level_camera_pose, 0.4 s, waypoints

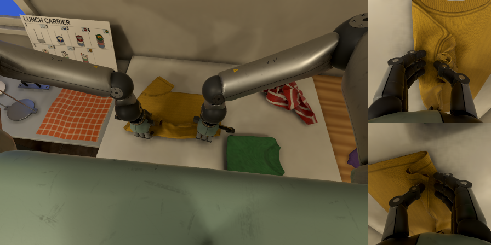R 94 652 272, 3 99 14, -29 14 -95, 17, tips 0 -18 145, 23 17 147, 0 16 146, -23 17 146. L -159 652 287, 3 99 17, 22 -17 96, 15, tips 0 17 145, 23 -16 146, 0 -15 146, -23 -16 146. Base. Head 6 64. Camera 1495, 0 90 43, 100 0 0
R524663318503599514471514405017t500500500i500500500m500500500r500500500 L460663322503599517522483596015t500500500i500500500m500500500r500500500 B500500500 E500500

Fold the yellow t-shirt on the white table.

R524664320502600510471510405064t500480500i500529499m500530499r500530499 L461663323502599512522488597066t500525498i500471499m500471499r500472499
